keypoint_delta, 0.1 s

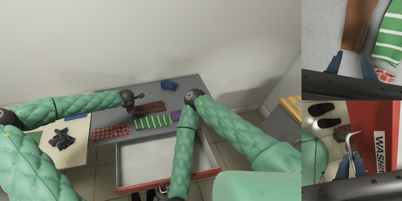R 36 977 177, -8 88 46, -14 -47 87, 14. L -179 789 628, -2 92 38, 18 38 -91, 45. Base. Camera 1645, -6 75 65, 100 7 0

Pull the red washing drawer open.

R502502501500505488497495510 L500501500 B500500500
